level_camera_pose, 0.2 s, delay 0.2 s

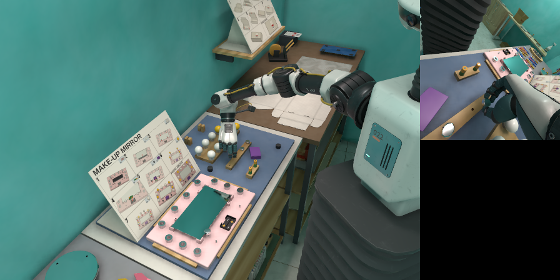R 65 956 1182, 1 100 0, -2 0 -100, 13, tips 15 32 124, 24 61 125, 6 60 125, -10 40 63, -21 39 57. Base. Camera 1024, -2 60 80, 100 3 0
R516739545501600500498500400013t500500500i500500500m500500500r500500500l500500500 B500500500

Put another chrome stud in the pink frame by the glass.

R499735525502600497491497400000t501510497i499494499m500494498r500500496l500500497
